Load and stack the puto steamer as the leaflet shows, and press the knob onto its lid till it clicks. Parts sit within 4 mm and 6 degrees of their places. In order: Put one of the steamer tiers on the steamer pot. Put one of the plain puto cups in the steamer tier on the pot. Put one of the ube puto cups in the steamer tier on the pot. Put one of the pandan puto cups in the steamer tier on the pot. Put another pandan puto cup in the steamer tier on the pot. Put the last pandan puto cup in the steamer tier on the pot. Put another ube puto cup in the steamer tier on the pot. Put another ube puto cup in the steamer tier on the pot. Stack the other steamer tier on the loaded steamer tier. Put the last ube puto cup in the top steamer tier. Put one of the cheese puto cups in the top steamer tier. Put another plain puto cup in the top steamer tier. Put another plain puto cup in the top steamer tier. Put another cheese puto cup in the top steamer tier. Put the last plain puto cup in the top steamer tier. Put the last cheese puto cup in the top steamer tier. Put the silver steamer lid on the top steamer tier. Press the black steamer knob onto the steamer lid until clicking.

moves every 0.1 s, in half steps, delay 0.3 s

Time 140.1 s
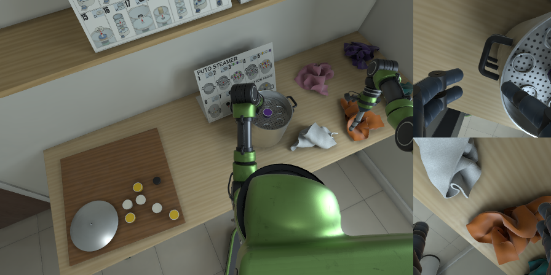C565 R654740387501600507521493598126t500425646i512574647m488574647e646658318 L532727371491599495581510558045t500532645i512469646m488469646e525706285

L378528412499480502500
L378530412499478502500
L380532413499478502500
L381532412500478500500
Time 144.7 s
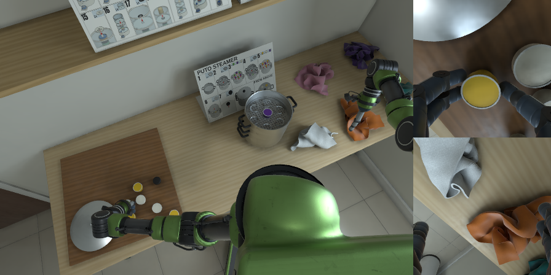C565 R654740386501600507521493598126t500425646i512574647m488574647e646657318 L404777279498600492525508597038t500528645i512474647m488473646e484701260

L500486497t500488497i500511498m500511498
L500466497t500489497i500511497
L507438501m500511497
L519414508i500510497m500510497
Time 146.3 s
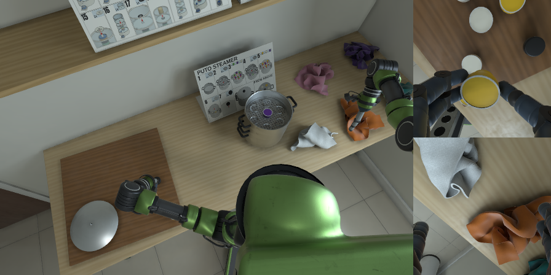C565 R654740387501600507521493598126t500425646i512574647m488574647e646657318 L436749299497600491530509595034t500526645i512475647m488475646e513710261

L624464569500508500500
L624464569501510498500
L623464571501510498500
L623464571501510498500
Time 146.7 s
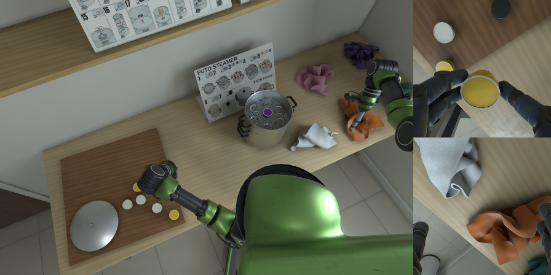C565 R654740387501600507521493598126t500425646i512574647m488574647e646657318 L455743310496600491534510593034t500526645i512475647m488475646e523711258

L623466571501510498500
L623464571501510498500
L623464571501508498500
L623464571500508500500
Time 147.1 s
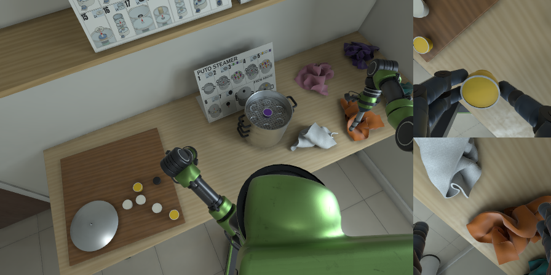C565 R654740387501600507521493598126t500425646i512574647m488574647e646657318 L475738322495599491539510591034t500526645i512475647m488475646e528710254

L623464571500508500500
L625466572501510498500
L625468572501510498500
L625470572501510498500
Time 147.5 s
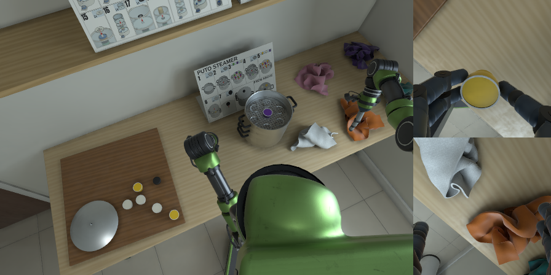C565 R654740387501600507521493598126t500425646i512574647m488574647e646657318 L494732333495599491544511589034t500526645i512475647m488475646e527710254

L625472572501508498500
L626476573501508498500
L626480573501508498500
L626484573500508500500
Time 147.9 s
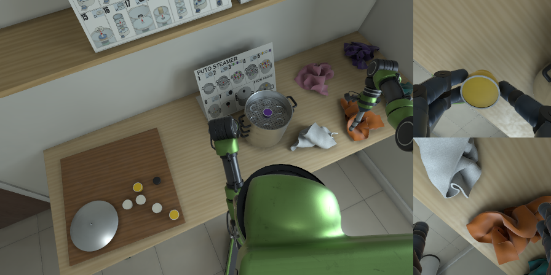C565 R654740387501600507521493598126t500425646i512574647m488574647e646657318 L514727345494599491548511587034t500526645i512475647m488475646e525710260

L628490572500508500500
L628492572500508500500
L628496572501508498500
L628496572501506498500
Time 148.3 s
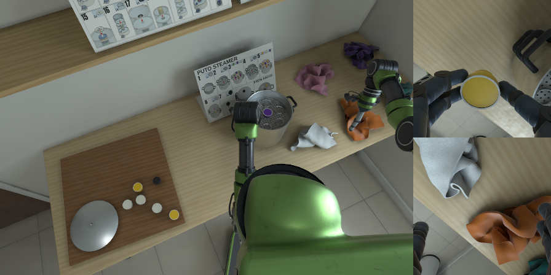C565 R654740387501600507521493598126t500425646i512574647m488574647e646657318 L534724357493599491552511585034t500526645i512475647m488475646e526709272

L625498572501506498500
L620502568
L604508560501504498500
L584516546501504498500
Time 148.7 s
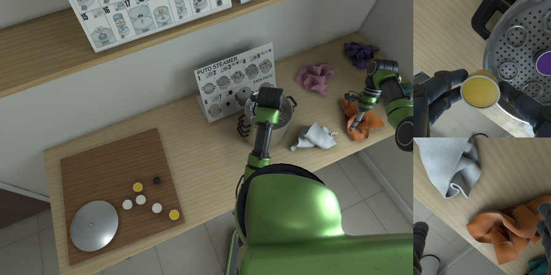C565 R654740387501600507521493598126t500425646i512574647m488574647e646658318 L554724369493599491556512582034t500526645i512475647m488475646e532706285

L555516530
L530512514
hold
L503500500
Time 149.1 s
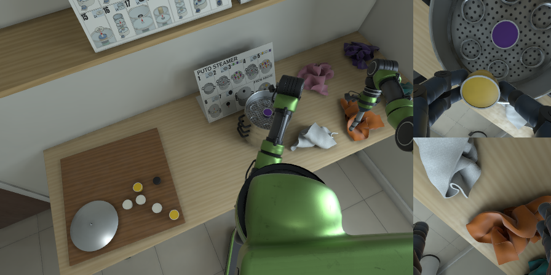C565 R654740387501600507521493598126t500425646i512574647m488574647e645658318 L571725380493599490558512581034t500526645i512475647m488475646e539701295

hold
hold
L499518502
L496542502
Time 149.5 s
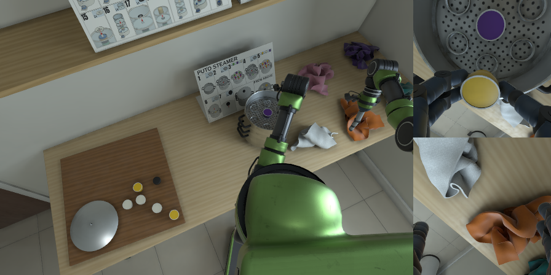C565 R654740387501600507521493598126t500425646i512574647m488574647e645658318 L575727382493599491558511580034t500526645i512475647m488475646e541700297

L496568502
L497582500
L498578499
L498564496
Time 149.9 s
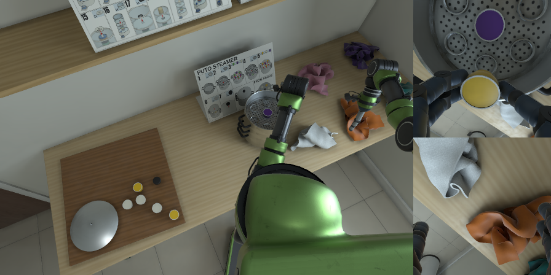C565 R654740387501600507521493598126t500425646i512574647m488574647e646658318 L575729382493599491558511580034t500526645i512475647m488475646e540701296

L500538497
hold
hold
hold
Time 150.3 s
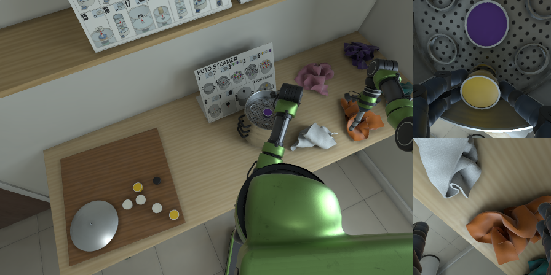C565 R654740387501600507521493598126t500425646i512574647m488574647e646658318 L575741382493599491558512580034t500526645i512475647m488475646e539702294

hold
Lt500496499i500503499m500504499
Lt500499500i500500501m500500501
Lt500502500i500499500m500499500
Lt500503500i500498500m500497500
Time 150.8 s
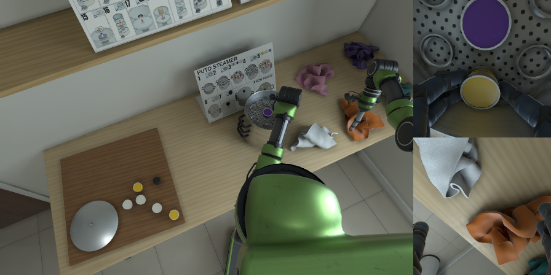C565 R654740387501600507521493598126t500425646i512574647m488574647e646658318 L575744382493599491558511580034t500526645i512475647m488475646e539702293

Lt500504500i500497499m500496499
Li500497500
Lt500502500i500497500m500498500
hold
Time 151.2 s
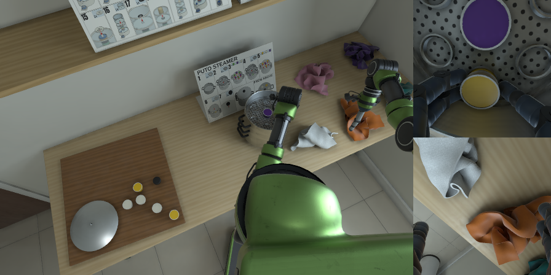C565 R654740387501600507521493598126t500425646i512574647m488574647e645658318 L575744382493599491558511580038t500528645i512473647m488473647e539702293

L498488499t500501500
L498468499t500501500i500499500
L494440495
L485414490
L459408477
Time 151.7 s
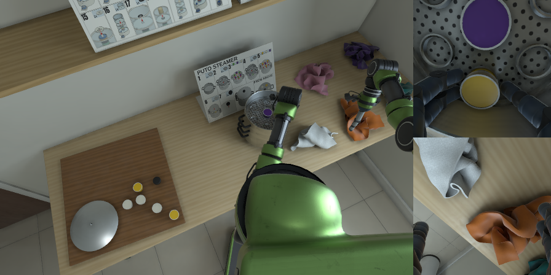C565 R654740387501600507521493598126t500425646i512574647m488574647e646658318 L575744382493599491558511580044t500531645i512470647m488469646e539702293

L425422462
L394450446498498499500
L378474438
L370490434
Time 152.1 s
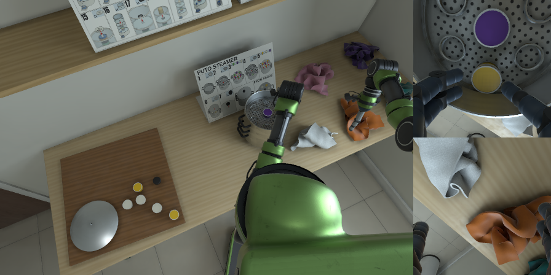C565 R654740387501600507521493598126t500425646i512574647m488574647e646658318 L573733381493599492558511580045t500531645i512470647m488469646e539702294

L369498433500496500500
L369504433
L370508431499496502500
L370512431499496502500
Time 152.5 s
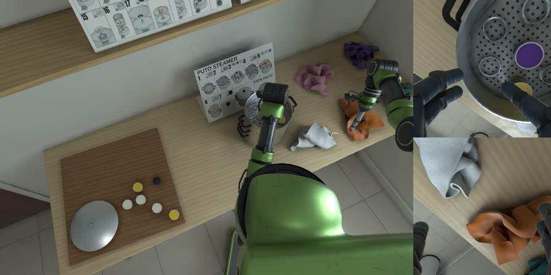C565 R654740387501600507521493598126t500425646i512574647m488574647e646658318 L555726373494599491558510581045t500531645i512470647m488469646e532706286

L370514431499496502500
L370518434500496500500
L370522434500494500500
L373526434
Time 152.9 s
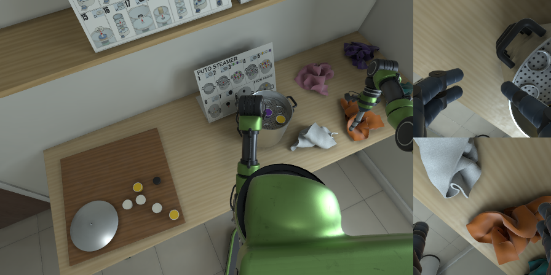C565 R654740387501600507521493598126t500425646i512574647m488574647e646658318 L534727362495599491556510582045t500531645i512470647m488469646e526709275

L373528434500494503500
L373530434
L373530434500494503500
L373532434500494500500
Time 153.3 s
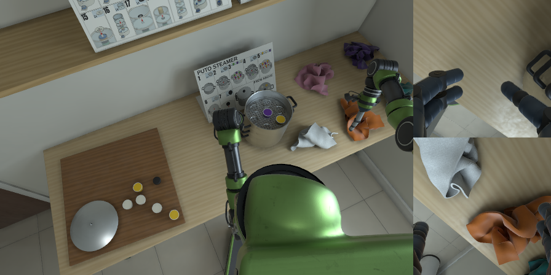C565 R654740387501600507521493598126t500425646i512574647m488574647e646657318 L514731352495600491554510584045t500531645i512470647m488469646e524710265

L373532434500494500500
L373532434500494500500
L373532434
L373530434499496502500
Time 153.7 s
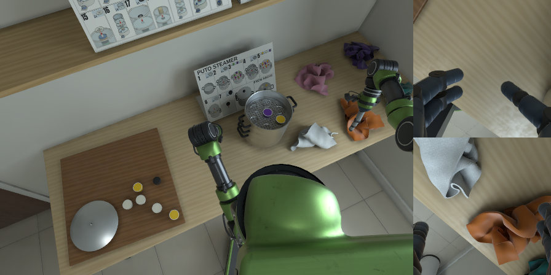C565 R654740387501600507521493598126t500425646i512574647m488574647e646657318 L493736342495600492551510585045t500531645i512470647m488469646e524710260

L373530434499496502500
L373530434499494502500
L372530435
L373530434500494503500
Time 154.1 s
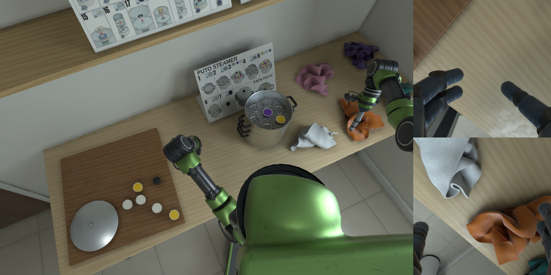C565 R654740387501600507521493598126t500425646i512574647m488574647e646657318 L473741331496600492549509587045t500531645i512470647m488469646e522710260

L372530435
L373530434502494501500
L373530434
L373530434500496500500
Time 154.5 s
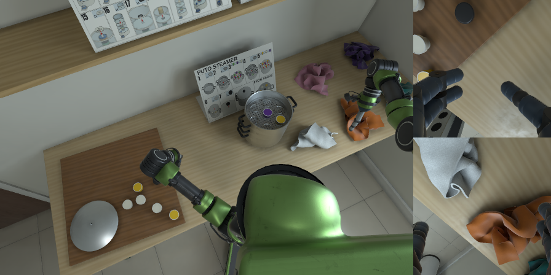C565 R654740387501600507521493598126t500425646i512574647m488574647e646657318 L453746321496600492547509588045t500531645i512470647m488469646e516710263

L373530434499496502500
L373532434499496502500
L376534434499496502500
L380540437
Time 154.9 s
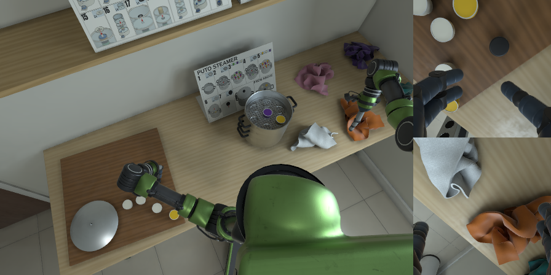C565 R654740387501600507521493598126t500425646i512574647m488574647e646657318 L432751311497600492544508589045t500531645i512470647m488469646e504708266

L388546441
L407552449502498501500
L431552461
L459544474
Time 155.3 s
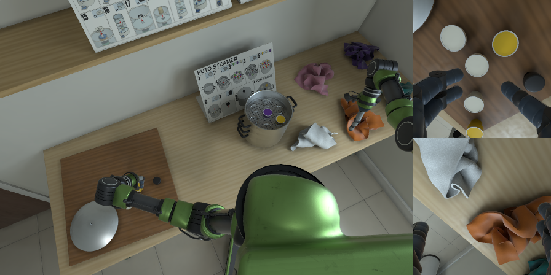C565 R654740387501600507521493598126t500425646i512574647m488574647e646657318 L412757301497600492542509590045t500531645i512470647m488469646e489703267

hold
hold
hold
hold
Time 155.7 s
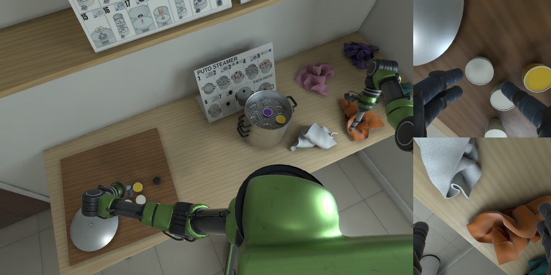C565 R654740386501600507521493598126t500425646i512574647m488574647e646657318 L399766294498600492542508591045t500531645i512470647m488469646e477697266

hold
L501520498499498502500
L501540498
L501552498
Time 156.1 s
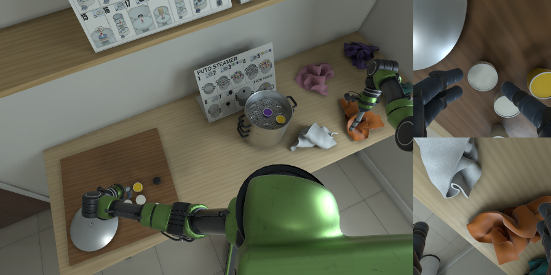C565 R654740387501600507521493598126t500425646i512574647m488574647e646657318 L398767294497600492542508591045t500531645i512470647m488469646e476696266

L503548497
L503534497
hold
hold
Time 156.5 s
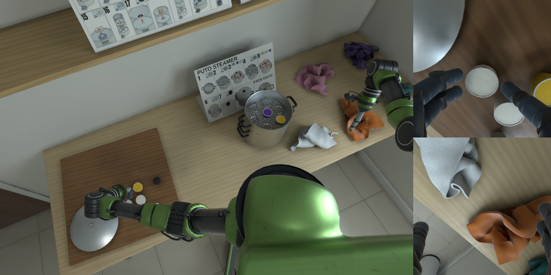C565 R654740387501600507521493598126t500425646i512574647m488574647e646657318 L398772294497600492541509591045t500531645i512470647m488469646e475695266

hold
hold
Lt500496500i500505500m500504500
Lm500505500
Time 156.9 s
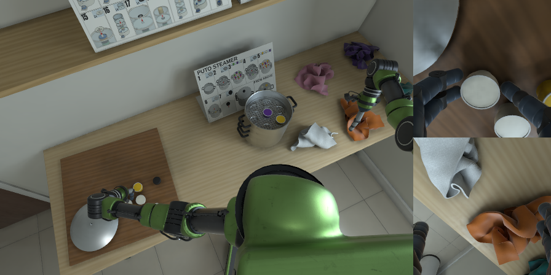C565 R654740386501600507521493598126t500425646i512574647m488574647e646657318 L398777294496600492541509591045t500531645i512470647m488469646e474695267

Lt500496500i500505500
Lt500499500i500501500m500501500
Lt500495499i500504499m500503499
Lt500490497i500508498m500507498
L501494498t500487496i500510497m500510497
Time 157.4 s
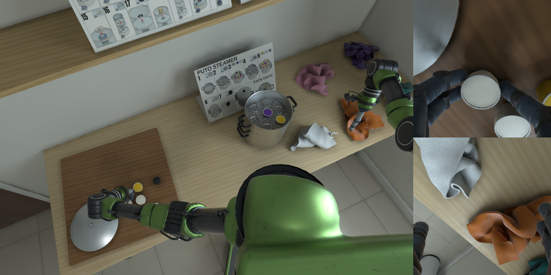C565 R654740387501600507521493598126t500425646i512574647m488574647e646657318 L398777294496600492541509591037t500528645i512474647m488473646e474695267

L503476497t500489497m500509498
L506452499t500489497i500510497m500510498
L515422507
L532400518
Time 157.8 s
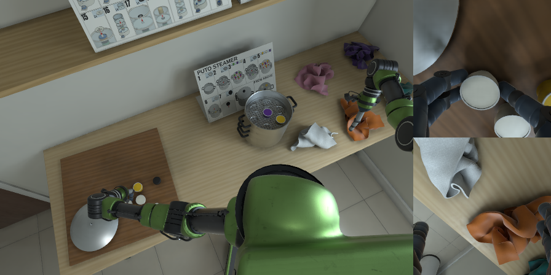C565 R654740387501600507521493598126t500425646i512574647m488574647e646657318 L398777294496600492541509591034t500525644i512475646m488474646e474695266

L557396537500502500500
L582406555
L603426570500504500500
L614440579500504500500
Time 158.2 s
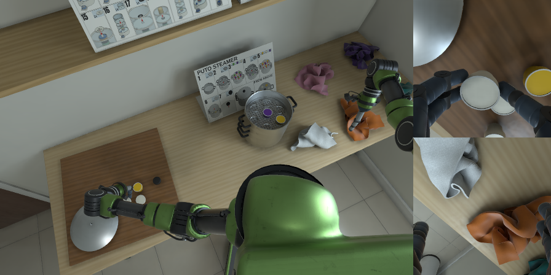C565 R654740386501600507521493598126t500425646i512574647m488574647e646657318 L401765295496600492541509591033t500525644i512475646m488474646e479697266

L621452582500506500500
L623458584500506500500
L623460584498506499500
L623462584500506497500
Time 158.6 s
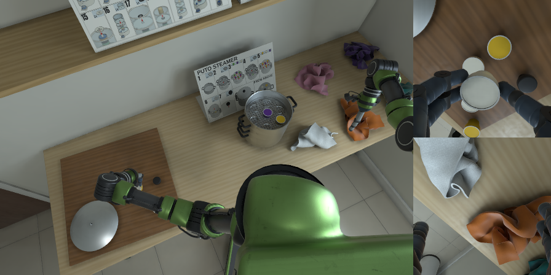C565 R654740387501600507521493598126t500425646i512574647m488574647e646657318 L416753307495600492542510590033t500525644i512475646m488474646e491703268

L621462582501506498500
L621462582501506498500
L621462582500506500500
L623462584500506500500
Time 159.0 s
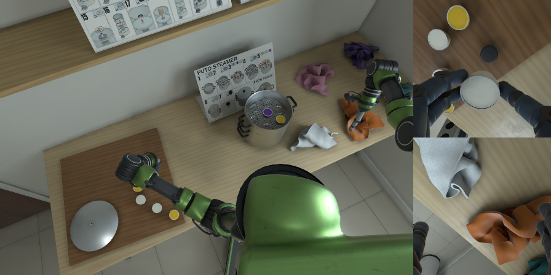C565 R654740387501600507521493598126t500425646i512574647m488574647e646657318 L435747321495599491545510588033t500525644i512475646m488474646e503707269

L623462584500506500500
L623462584501506498500
L623462584501506498500
L623462584501508498500
